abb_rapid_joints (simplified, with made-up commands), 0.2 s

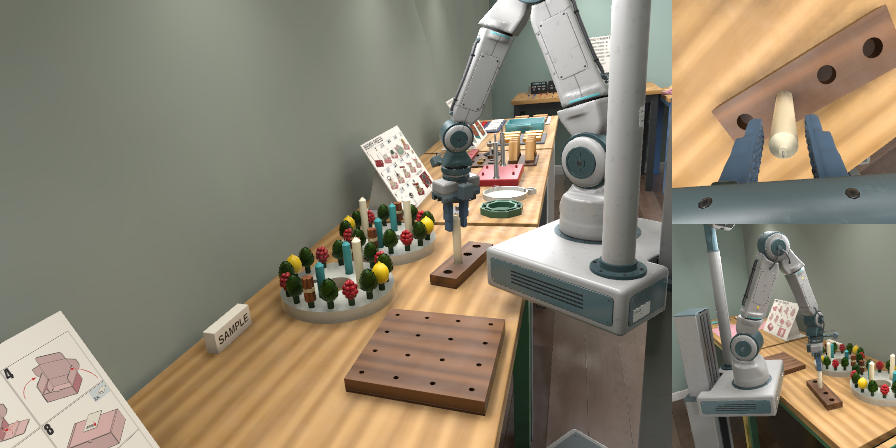R joints 2 16 31 143 -30 22 60, 344 134 133, 8 -1 -100, -8 -100 0, 33. Torso joints 612. Base. Camera -548 968 559, 83 -46 -31, -52 -85 -12
MoveAbsJ [2.1,15.9,31.5,143.2,-29.9,21.9,60.3], v10, fine, tool0;
g_MoveTo 33.3;
Set_torso [612.3];
Set_base [0.0,0.0,0.0];

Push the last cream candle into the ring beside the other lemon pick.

MoveAbsJ [2.1,15.7,31.5,143.3,-29.9,21.6,60.3], v10, fine, tool0;
Set_base [-0.1,0.0,0.0];
